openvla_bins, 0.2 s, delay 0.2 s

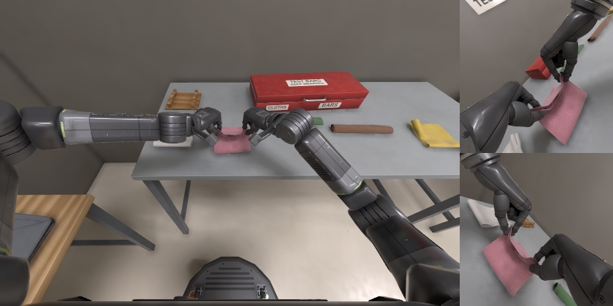R 62 -83 632, -20 35 92, -48 -85 22, 0, tips 15 39 125, 18 53 126, 6 45 63, -10 43 56, -22 42 51. L -45 -82 630, 19 34 92, -47 85 -22, 0, tips 16 -39 125, 19 -53 126, 6 -45 63, -10 -43 56, -22 -42 51. Base. Head 0 49. Camera 1397, 0 -64 -77

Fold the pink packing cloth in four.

128 123 143 118 132 122 0 128 128 128 128 128 128 128 128 128 128 128 128 128 128 128 128 122 143 118 124 134 0 128 128 128 128 128 128 128 128 128 128 128 128 128 128 128 128 128 128 128 128
